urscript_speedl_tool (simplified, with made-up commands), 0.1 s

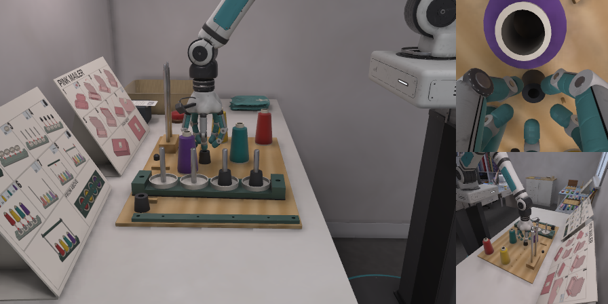R -63 397 1150, 1 100 0, 1 0 100, 41, tips 0 -28 147, 27 -9 147, 17 23 147, -17 23 146, -28 -9 147. Base. Camera 471, 0 35 94, 100 -1 0

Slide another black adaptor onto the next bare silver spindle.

speedl(in_tool([0.000, 0.000, 0.000, 0.00, 0.00, 0.00]), a=5)
rq_move(189)
set_thumb([0.000, 0.000, 0.000])
set_index([0.000, 0.000, 0.000])
set_middle([0.000, 0.000, 0.000])
set_ring([0.000, 0.000, 0.000])
set_little([0.000, 0.000, 0.000])
set_base([0.000, 0.000, 0.00])
